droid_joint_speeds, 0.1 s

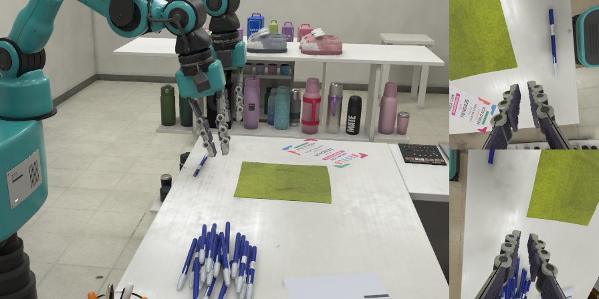R joints 8 29 114 2 76 -98, 657 -254 1037, 24 0 -97, 97 0 24, 14. L joints -19 38 107 -2 84 -71, 659 -28 1038, 11 0 -99, -99 0 -11, 14. Torso joints 166. Camera 801 -1243 1402, -12 93 -35, 99 13 1

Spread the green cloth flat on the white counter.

[0.07, -0.17, -0.11, 0.02, 0.01, -0.07, 0.88, 0.06, -0.07, -0.15, 0.06, 0.17, -0.05, 0.88, 0.000]
